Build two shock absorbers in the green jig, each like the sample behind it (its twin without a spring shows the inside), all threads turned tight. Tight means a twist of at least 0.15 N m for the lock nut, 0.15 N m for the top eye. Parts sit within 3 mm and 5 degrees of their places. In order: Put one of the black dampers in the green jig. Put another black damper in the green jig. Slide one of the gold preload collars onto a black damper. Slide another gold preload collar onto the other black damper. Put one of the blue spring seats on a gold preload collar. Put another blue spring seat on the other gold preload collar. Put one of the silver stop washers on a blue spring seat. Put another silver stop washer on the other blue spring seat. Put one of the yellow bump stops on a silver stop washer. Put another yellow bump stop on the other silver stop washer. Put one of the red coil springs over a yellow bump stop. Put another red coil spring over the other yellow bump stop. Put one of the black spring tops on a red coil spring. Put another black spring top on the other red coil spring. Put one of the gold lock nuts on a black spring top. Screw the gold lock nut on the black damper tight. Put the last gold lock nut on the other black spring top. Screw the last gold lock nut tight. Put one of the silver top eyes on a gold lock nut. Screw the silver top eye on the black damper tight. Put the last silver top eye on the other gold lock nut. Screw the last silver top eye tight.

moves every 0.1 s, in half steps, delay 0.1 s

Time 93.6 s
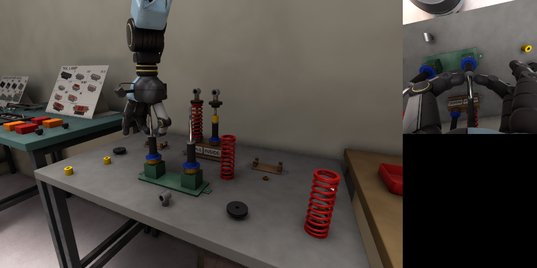C518 R461546403498600501424497565018t500477658i530594676m500519660r470594676e501403322

R500486500500502500500t500498500m500502500
R499474499500506500500t500498500i500504498m500503500r500504498
R489474494500506500500t500494500i500515492m500506500r500515492
R473484489500508500500t500495500i500517491m500506500r500517491e489486494
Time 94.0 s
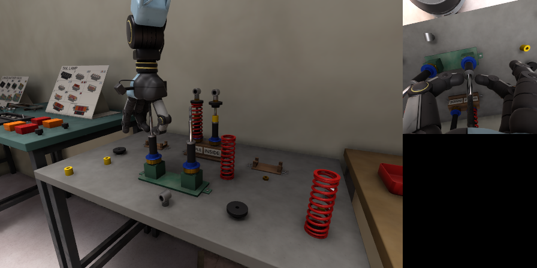C518 R461544403498600501425497566021t500476658i530595676m500521660r470595676e501401321

R444500490500514500500i500520488r500520487
R418516492500522500500i500516488r500517488
R400526502499528499500i500512491r500511492
R394532510499534499500i500507494r500507495
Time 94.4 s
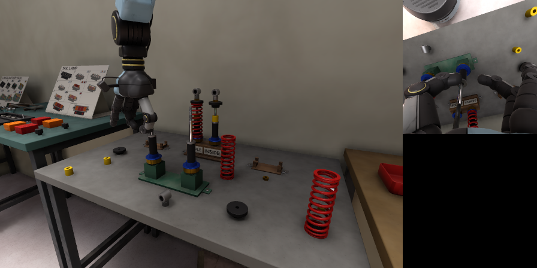C518 R450543401498600502432497574031t500471658i530617663m500526660r470617663e494398324

R394536513500538500500t500499501m500502500r500503497e423512562
R395538514500540500500i500501499
R396538516500542500500t500499500
R395538517500542500500r500505496
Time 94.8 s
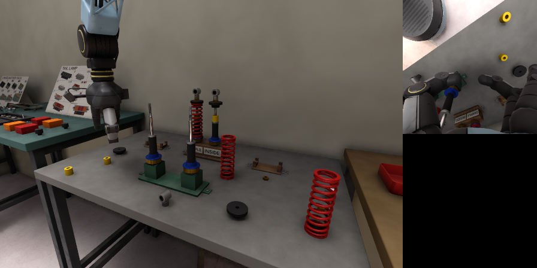C518 R427551403499600501455499590034t500470658i530624658m500528660r470622660e477400337

R393540516500540500500r500505496e414528554
R393540516500540500500
R396544516500536500500
R402542513500530500500
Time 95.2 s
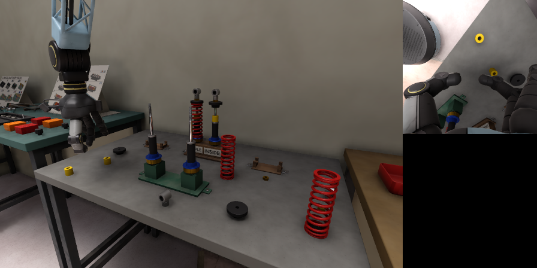C518 R404560407500600500486500599035t500470658i530624657m500528660r470624658e457406349

R428538508500520500500
R457532505501512501500
R480520502501506501500
hold
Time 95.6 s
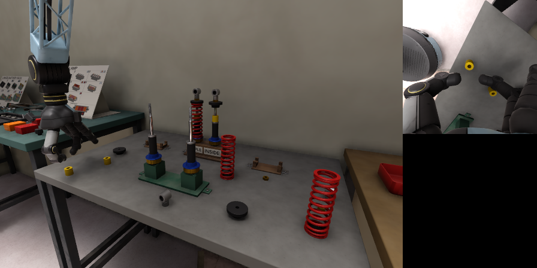C518 R388568409500600499503501600035t500470658i530624657m500528660r470624657e443413356

hold
hold
hold
hold
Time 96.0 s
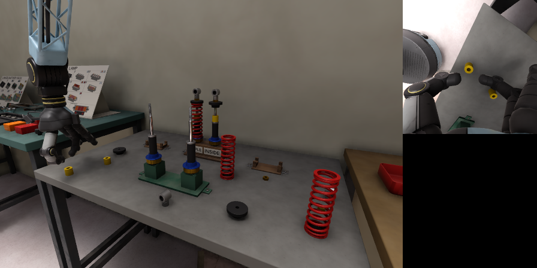C518 R387569409500600500503500600035t500470658i530624657m500528660r470624657e442413356

R500514497
R500532497e500520514
R500546497
R501550499
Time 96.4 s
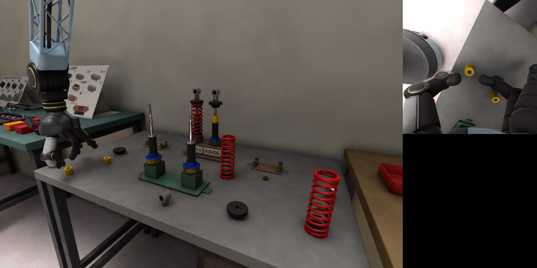C518 R387574409500600500503500600035t500470658i530624657m500528660r470625657e441415358

R500540497
R500528500t500502500m500498499
R500514500t500505500m500494499
R500506500t500509500m500491500
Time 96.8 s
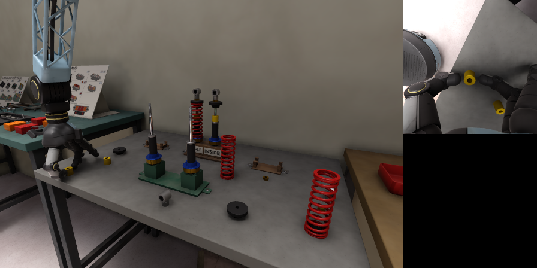C518 R387582409500600500503500600033t500471658i530624657m500528660r470625657e439421361

Rt500511500m500489500
Rt500499500m500499500
Rt500499499i500497502m500497498r500498501
Rt500501497i500493506m500493495r500494505
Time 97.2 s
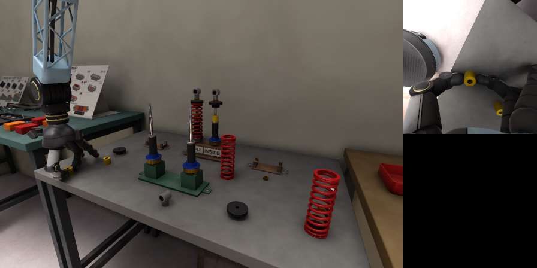C518 R387582409500600500503500600022t500476658i530624657m500521661r470624657e439421362

Rt500504497i500492506m500492496r500493506
Ri500492506m500494497r500492506
R500496500t500506499i500492506m500493498r500492506
R503482500i500492505r500492506
